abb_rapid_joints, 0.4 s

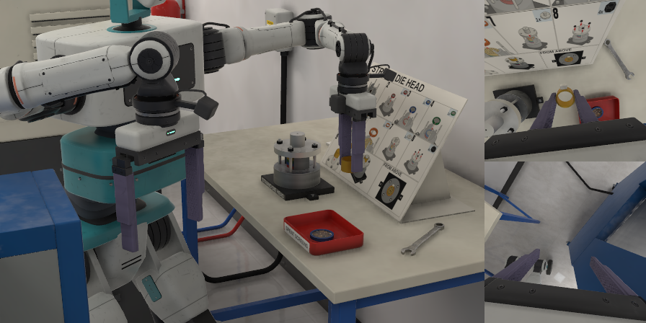R joints 111 57 -95 89 -79 103 -147, 479 -345 225, 0 0 -100, 0 -100 0, 128. L joints 99 73 -95 117 94 -92 104, 389 337 116, 1 0 -100, 87 -50 0, 43. Torso joints 284. Base. Camera 1273 -1132 706, -60 73 -32, 78 63 -2
T_ROB_R: MoveAbsJ [110.9,56.8,-94.7,89.4,-78.6,102.8,-146.5], vmax, fine, tool0;
T_ROB_R: g_MoveTo 128.0;
T_ROB_L: MoveAbsJ [99.2,73.0,-95.4,117.2,93.7,-91.6,104.5], vmax, fine, tool0;
T_ROB_L: g_MoveTo 43.2;
Set_torso [283.6];
Set_base [0.0,0.0,0.0];

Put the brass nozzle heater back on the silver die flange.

T_ROB_L: MoveAbsJ [104.5,71.3,-90.0,114.7,100.0,-100.6,104.6], vmax, fine, tool0;
T_ROB_L: g_MoveTo 33.3;
